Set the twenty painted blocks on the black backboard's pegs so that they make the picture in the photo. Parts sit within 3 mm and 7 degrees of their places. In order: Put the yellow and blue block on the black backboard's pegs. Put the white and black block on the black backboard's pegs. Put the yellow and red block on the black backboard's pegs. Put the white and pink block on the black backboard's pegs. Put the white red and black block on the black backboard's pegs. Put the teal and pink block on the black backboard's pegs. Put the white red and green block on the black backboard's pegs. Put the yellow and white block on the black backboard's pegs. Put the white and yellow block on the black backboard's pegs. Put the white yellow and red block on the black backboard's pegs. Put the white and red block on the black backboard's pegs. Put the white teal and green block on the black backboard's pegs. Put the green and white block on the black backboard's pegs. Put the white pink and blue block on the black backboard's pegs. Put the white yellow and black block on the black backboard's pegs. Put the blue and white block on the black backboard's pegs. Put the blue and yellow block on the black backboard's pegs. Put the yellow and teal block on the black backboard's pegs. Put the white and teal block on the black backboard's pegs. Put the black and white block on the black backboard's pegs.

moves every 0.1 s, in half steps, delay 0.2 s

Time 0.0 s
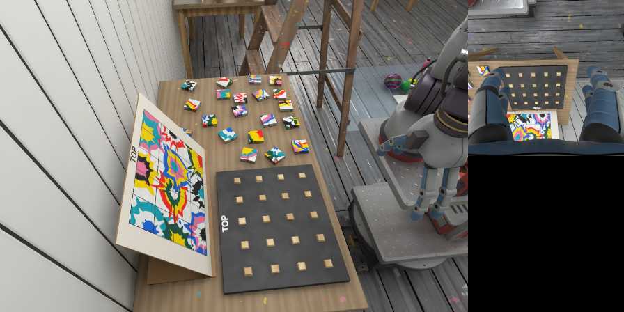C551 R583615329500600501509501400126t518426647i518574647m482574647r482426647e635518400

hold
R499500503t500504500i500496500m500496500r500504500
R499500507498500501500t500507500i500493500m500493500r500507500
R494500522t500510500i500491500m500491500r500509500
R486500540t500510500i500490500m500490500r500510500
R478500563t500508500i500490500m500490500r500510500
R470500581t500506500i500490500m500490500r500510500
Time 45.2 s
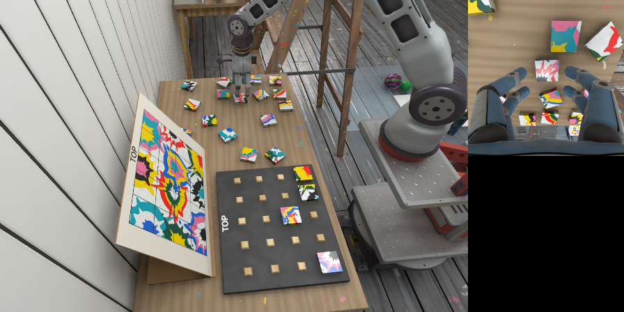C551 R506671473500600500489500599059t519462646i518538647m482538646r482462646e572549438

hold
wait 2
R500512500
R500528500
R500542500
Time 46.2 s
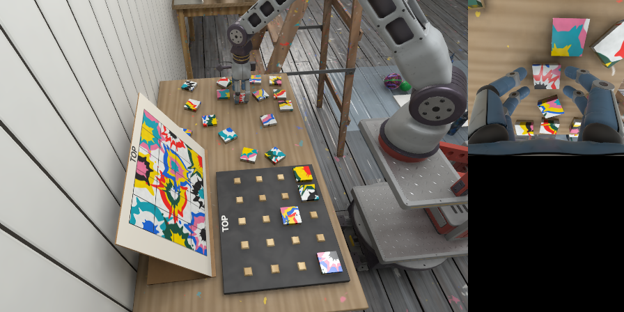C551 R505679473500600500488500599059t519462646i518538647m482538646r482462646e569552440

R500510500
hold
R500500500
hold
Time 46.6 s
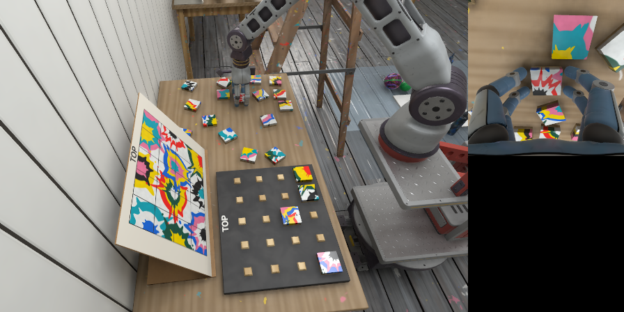C551 R505683473500600500488500599059t519462646i518538647m482538646r482462646e567555441

hold
R500502500t500503500i500497500m500497500r500503500
Rt500507500i500493500m500493500r500507500
R500504500t500510500i500490500m500490500r500510500
R500500500t500511500i500489500m500489500r500511500
R500490500t500501500i500497500m500498500r500502500
R502476499t500504499i500491498m500492498r500507498
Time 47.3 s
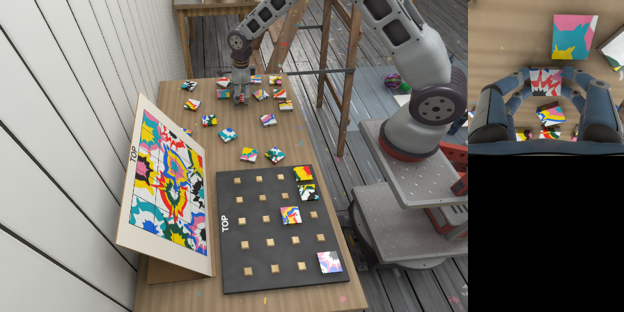C551 R505683473500600500488500599047t519469647i518532647m482532647r482469647e567555441

R502460495502498499500t500509497i500485496m500486496r500513496
R503452486502494499500t500510497i500485496m500485496r500515496
R503452464500486500500
R507458441500474500500m500487497
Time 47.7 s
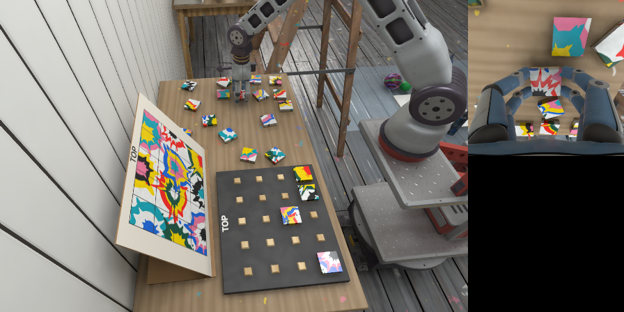C551 R505677472500600500487500599045t519469646i518531647m482531646r482469646e569552440

R511468414500460500500
R515478393499452498500
R518486377499446498500
R517492370500442500500
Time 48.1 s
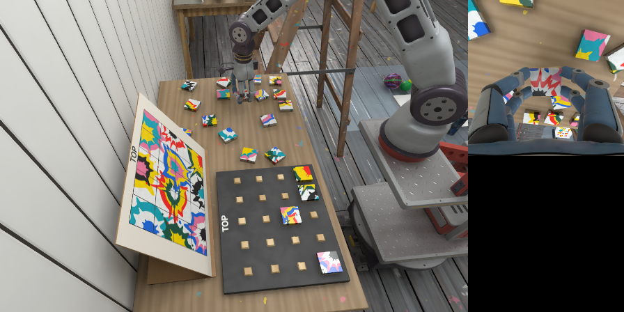C551 R507670458500600501466499594045t519469646i518531647m482531646r482469646e573545432

R517496369500440500500
R517500369499440498500
R518502368499440498500
R518500368498442501500
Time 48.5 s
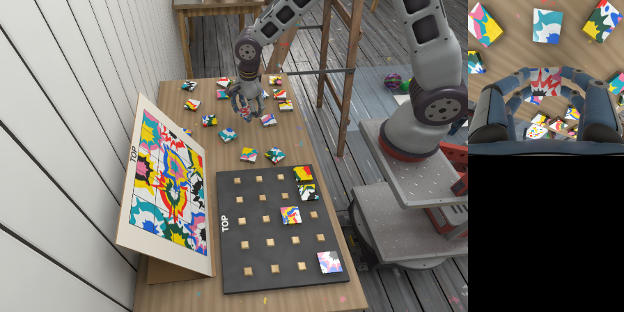C551 R510668432500600501431499573045t519469646i518531647m482531646r482469646e577539419

R517500370498442501500
R517500370497442499500
R516502373499442498500
R516504377500444500500
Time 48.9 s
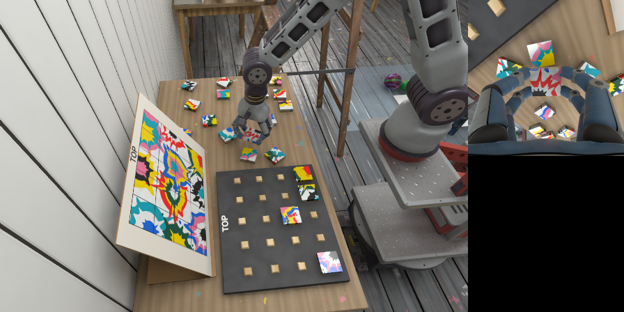C551 R514668405500600501408500538045t519470646i518531647m482531646r482469646e579536406

R514506393498452501500
R513506413497462499500
R509504441497472499500
R506502461500482500500
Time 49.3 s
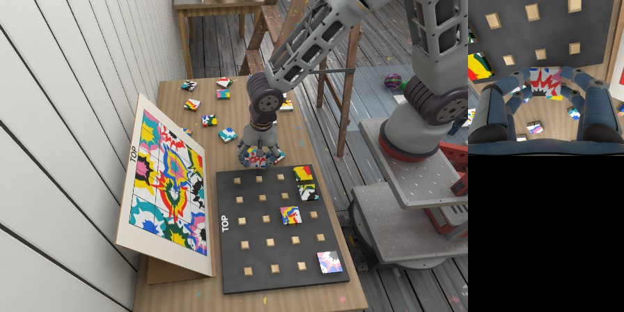C551 R517669382500600501400500502045t519470646i518531647m482531646r482469646e580536394

R501502480500492500500
hold
R500500500
R500498500498500501500
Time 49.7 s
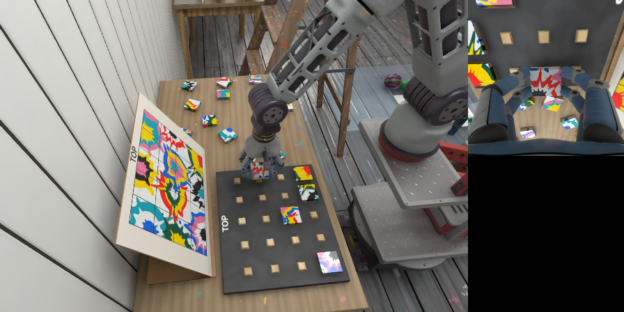C551 R518670374500600501400500491045t519470646i518531647m482531646r482469646e580536390

hold
R500500500
hold
hold
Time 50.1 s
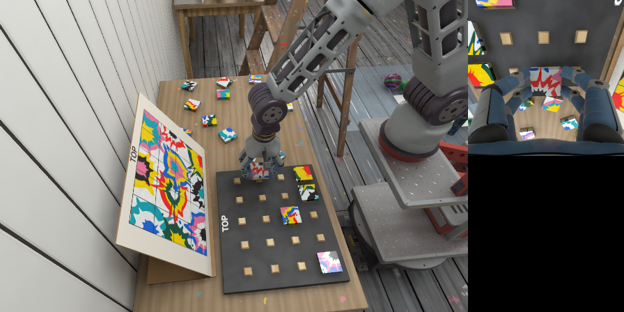C551 R518670374500600500400500491045t519470646i518531647m482531646r482469646e580536390

R500510500
R503522501
R503532501
R503532501
R502530499
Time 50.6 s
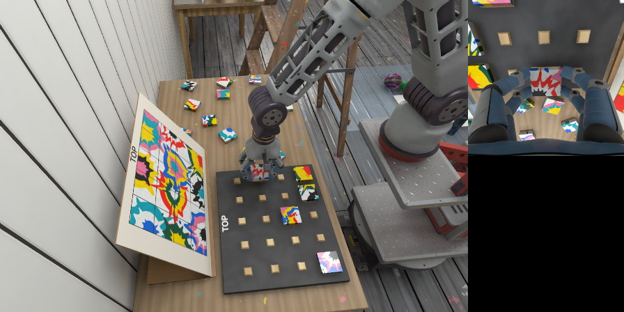C551 R518672374500600500400500491045t519470646i518531647m482531646r482469646e579537389

R500524500
R500518500
R501512502
R500508500
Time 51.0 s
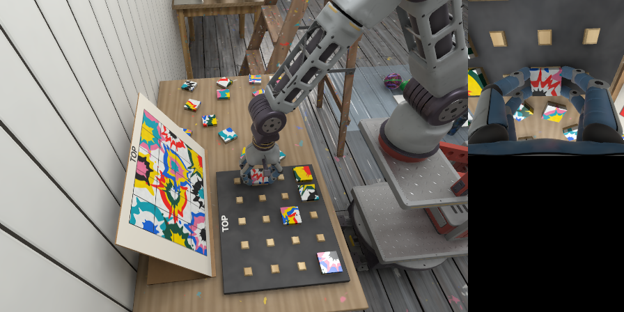C551 R518678374500600500400500491045t519470646i518531647m482531646r482469646e576540389

hold
R500504500
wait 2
R498506501t500505499i500493499m500493499r500507499
Rt500499500i500499500m500499500r500500501
Ri500501500m500501500r500499500
R500504500
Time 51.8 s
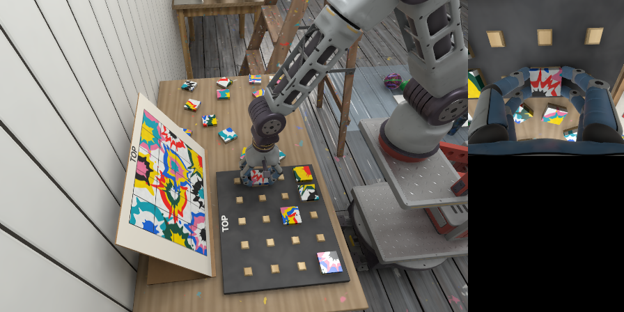C551 R518679374500600500400500491046t519469646i518531647m482531646r482469646e574541388

R500502500t500499500i500501500m500501500
R500498500i500501500m500501500r500499500
R500486500t500495500i500505500m500505500r500495500
R501474502t500495500i500506500m500506500r500493500
R500468504r500495500
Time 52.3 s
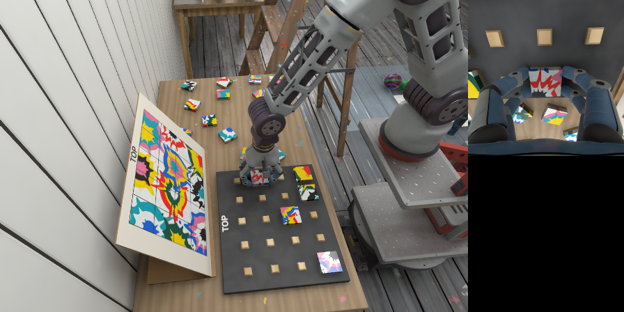C551 R518679375500600500400500491049t519467646i518532647m482533646r482467646e574541388

R496470512i500502500m500502500
R489472532
R484474556
R477480582
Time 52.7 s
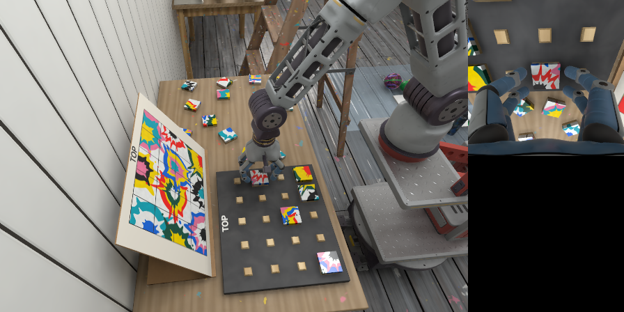C551 R518674376500600500400500491059t519462646i518538647m482538646r482462646e578538390

R472486602
R467492617502502499500
R465496622
R463498623
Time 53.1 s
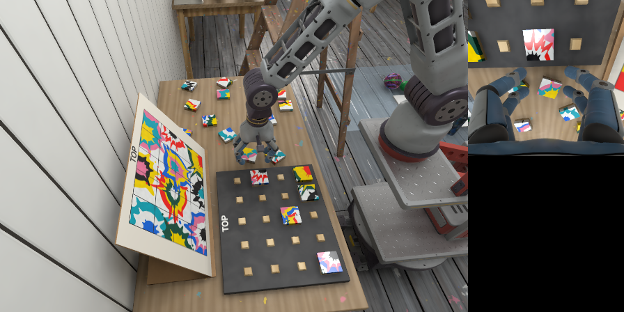C551 R514670391500600499400500491060t519462646i518538647m482538646r482462646e578537398

R465500622
R463500624
R463500624
R463498624
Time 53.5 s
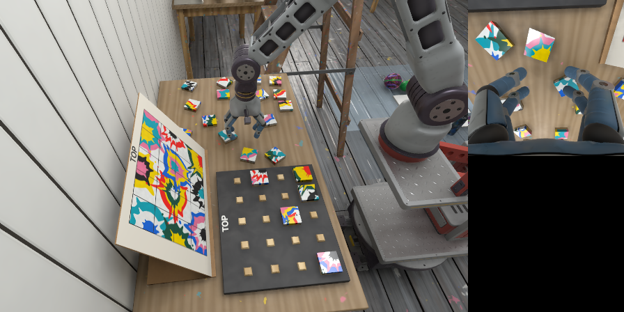C551 R506669416501600500400501492060t519462646i518538647m482538646r482462646e574540410

R465498622
R465500624
R465502622
R466502619
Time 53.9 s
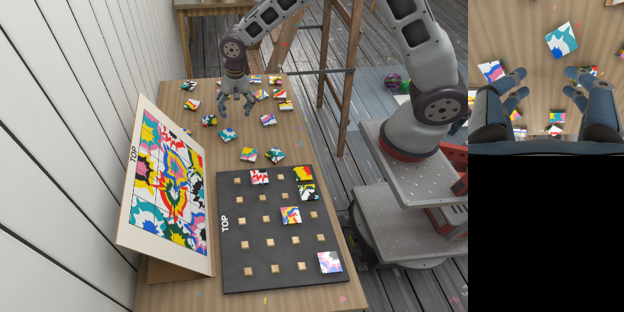C551 R499669441501600499400501492060t519462646i518538647m482538646r482462646e570545422

R468504614
R471508600503502501500
R475510583
R482508557
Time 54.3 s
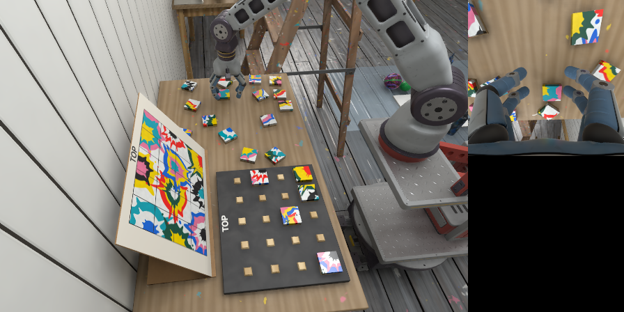C551 R492669466501600499400501492060t519462646i518538647m482538646r482462646e565554435

R489506537
R496502517
R499500507
hold
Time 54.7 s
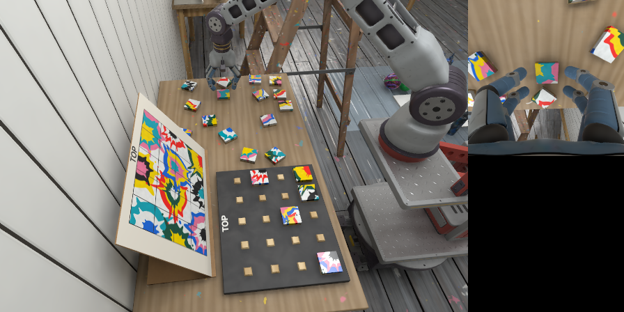C551 R488671479500600500400500492060t519462646i518538647m482538646r482462646e562560442

hold
hold
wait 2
R500514500
R500530500
